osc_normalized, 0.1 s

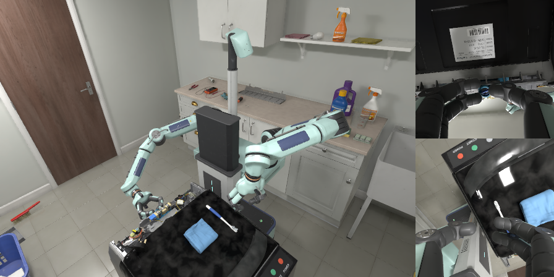R -387 -348 1091, 0 16 -99, -87 49 8, 31, tips 0 -28 159, 15 26 160, -15 25 160. L -588 71 899, -1 -100 0, 100 -1 4, 12, tips 0 18 158, 15 -17 160, -15 -16 160. Camera -961 -733 1869, 59 60 -54, 69 -73 -6

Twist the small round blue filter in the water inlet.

[0.000, 0.000, 0.000, 0.000, 0.000, 0.000, 0.60, 0.000, 0.000, 0.000, 0.000, 0.000, 0.000, 0.000, 0.000, 0.000, 0.000, 0.000, 0.000, 0.000, 0.000, 0.000, 0.96, 0.000, 0.000, 0.000, 0.000, 0.000, 0.000, 0.000, 0.000, 0.000]
